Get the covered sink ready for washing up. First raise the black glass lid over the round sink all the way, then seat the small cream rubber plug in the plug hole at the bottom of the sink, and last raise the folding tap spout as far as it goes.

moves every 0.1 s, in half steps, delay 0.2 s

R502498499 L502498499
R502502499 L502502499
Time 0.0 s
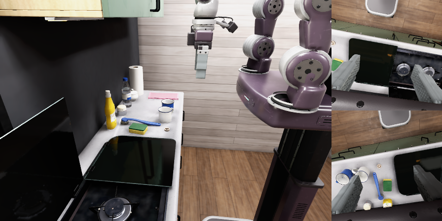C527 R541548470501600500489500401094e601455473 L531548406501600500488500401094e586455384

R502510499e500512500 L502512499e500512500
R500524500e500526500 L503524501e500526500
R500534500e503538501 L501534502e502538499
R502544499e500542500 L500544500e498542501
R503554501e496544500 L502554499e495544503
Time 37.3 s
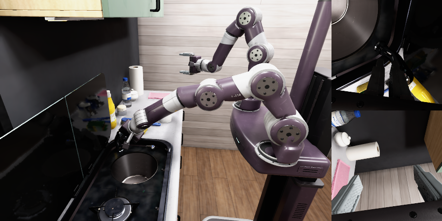C527 R527570550429509570494400507094e595506484 L455639444454575548423440520013e539562397

L501498497501500502500
hold
hold
hold
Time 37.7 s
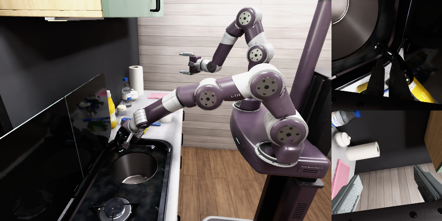C527 R527570550429509570494400507094e595506484 L455640444454575548423440520014e539562397

hold
L513486483501500502503
L532474467501498502526
L554462463
L567440467502500503537
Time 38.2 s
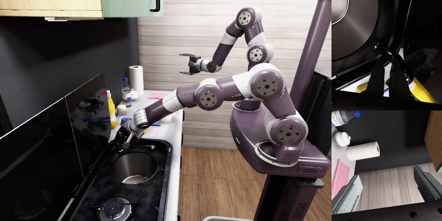C527 R527570550429509570494400507094e595506484 L457639442455575549423440520029e542560395

L590454479
Re500500500 L590456490502500499525e571440486
Re502500499 L578464498e556440492
Re503500498 L562472498e543452493
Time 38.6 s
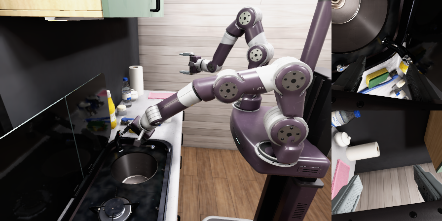C527 R528569550429508570495400506094e595506484 L471629437453573549424438519088e557548391

L537486499
hold
hold
hold
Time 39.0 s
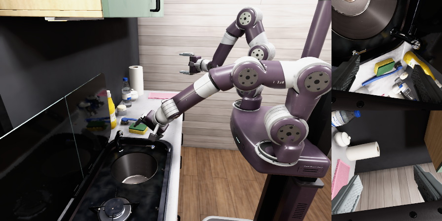C527 R527570550429508570495400507094e595506484 L482624437453573549423438519094e563542390

hold
hold
hold
hold
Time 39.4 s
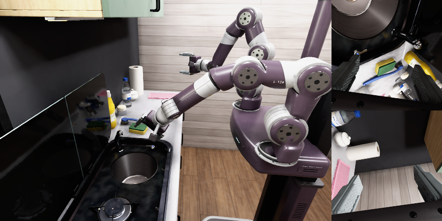C527 R527570550429509570494400507094e595506484 L482625437454574549423439519094e563542390

hold
hold
hold
hold
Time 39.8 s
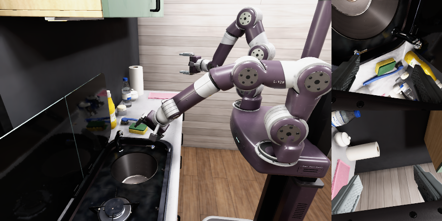C527 R527570550429509570494400507094e595506484 L482625437454574549423439519094e563542390

hold
hold
hold
hold
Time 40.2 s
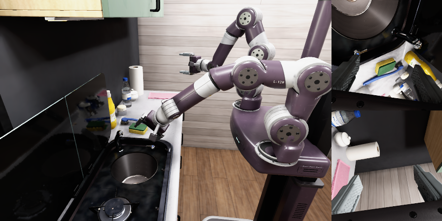C527 R527570550429509570494400507094e595506484 L482625437454574549423439519094e563542390

done
